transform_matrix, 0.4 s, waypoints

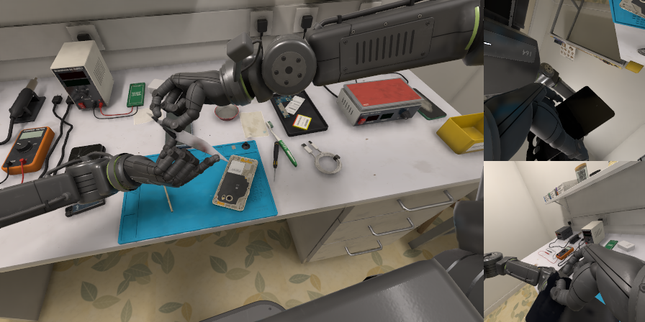R 408 21 256, -37 79 -48, 91 42 0, 6, tips 15 26 90, 15 51 92, 5 38 53, -8 36 48, -18 35 43. L 396 -26 208, 37 -83 41, 91 41 1, 59, tips 13 11 103, 13 -86 105, 5 -37 62, -9 -34 55, -18 -33 50. Base. Head -17 52. Camera 125 -22 497, 59 -18 -79, -29 -96 0
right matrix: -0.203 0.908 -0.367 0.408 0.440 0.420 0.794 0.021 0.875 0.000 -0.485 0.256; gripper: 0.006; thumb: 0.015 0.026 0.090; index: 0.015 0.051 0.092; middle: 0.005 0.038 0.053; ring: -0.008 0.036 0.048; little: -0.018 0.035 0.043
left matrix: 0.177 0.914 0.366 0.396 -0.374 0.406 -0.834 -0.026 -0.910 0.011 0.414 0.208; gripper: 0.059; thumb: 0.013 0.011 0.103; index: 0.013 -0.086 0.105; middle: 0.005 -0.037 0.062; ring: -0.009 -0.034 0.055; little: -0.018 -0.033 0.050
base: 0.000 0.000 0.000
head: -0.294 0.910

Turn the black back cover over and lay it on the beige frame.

right matrix: -0.251 0.896 -0.367 0.407 0.468 0.444 0.764 0.018 0.847 0.020 -0.531 0.247; gripper: 0.000; thumb: 0.016 0.031 0.088; index: 0.016 0.047 0.090; ring: -0.008 0.036 0.047
left matrix: -0.044 0.886 0.461 0.378 -0.194 0.445 -0.874 0.049 -0.980 -0.128 0.153 0.185; index: 0.013 -0.089 0.103
head: -0.296 0.909
